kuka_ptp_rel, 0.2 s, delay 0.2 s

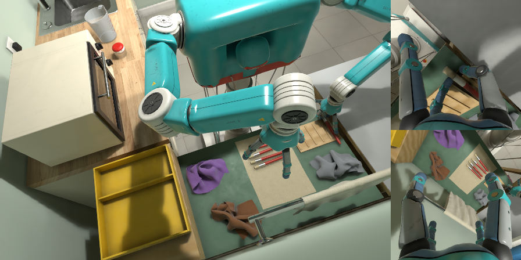R joints 91 32 -51 81 91 -113 -22, 476 -88 1208, 0 0 -100, 0 100 0, 126, tips 0 -73 123, 72 0 123, 0 72 123, -72 0 123. L joints 35 67 -87 120 43 -58 -14, 248 327 770, 1 0 -100, -2 100 0, 22, tips 0 18 123, 90 0 114, 0 -17 122, -94 0 111. Torso joints 539. Base. Camera 670 -264 1773, -48 0 -88, 25 96 -14

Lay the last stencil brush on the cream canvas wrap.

L: PTP_REL {A1 0.00, A2 -0.12, A3 -0.06, A4 0.16, A5 -0.26, A6 -0.50, A7 0.26}
L: GRIP(3.6)
L: SET_thumb({thumb_x 0.0, thumb_y 2.5, thumb_z -0.5})
L: SET_middle({middle_x 0.0, middle_y 3.4, middle_z -0.1})
